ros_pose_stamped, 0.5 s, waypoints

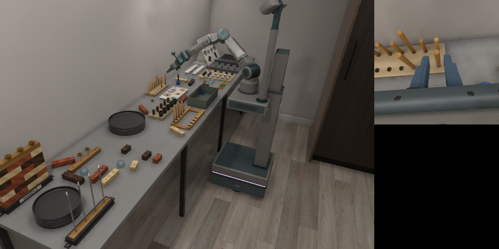R 774 11 159, 71 -1 -71, -1 -100 0, 22. Base. Camera -290 2146 980, 33 -80 -50, -92 -39 3
pose: {position: {x: 0.7740, y: 0.0111, z: 0.1588}, orientation: {x: 0.924, y: -0.002, z: 0.383, w: 0.003}}
gripper: {position: 0.0220}
base: {forward: 0.0000, left: 0.0000, turn_left: 0.000}

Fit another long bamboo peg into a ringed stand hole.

pose: {position: {x: 0.8104, y: 0.0110, z: 0.0711}, orientation: {x: 0.924, y: -0.002, z: 0.383, w: 0.004}}
